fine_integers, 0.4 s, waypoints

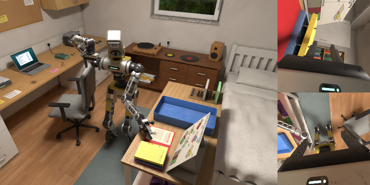R 332 -75 429, 0 0 -100, 0 -100 0, 110. L 591 510 116, 74 68 0, 0 0 100, 44. Base. Camera 1544 749 1138, -78 -28 -56, -34 94 1
33240,-7461,42923,-31410,1,6,11000,59085,51045,11599,7613,17283,17328,4395,0,0,0

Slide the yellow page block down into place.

33266,-7441,42927,-31410,2,8,11000,61178,53039,10848,7611,17288,17336,4395,-12,2,0
